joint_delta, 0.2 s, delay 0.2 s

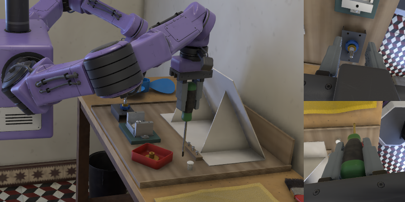R joints 132 58 67 109 -26 -117 -14, 453 -247 1074, 0 1 -100, -98 -20 0, 30. L joints 130 57 55 122 -44 -94 -1, 422 211 964, 0 -1 -100, -100 -7 0, 42. Torso joints 711. Base. Camera 29 -1315 1486, 28 90 -34, 96 -27 7

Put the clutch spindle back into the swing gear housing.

R500499500499500499500470 L517593467517474457466500 B500500500
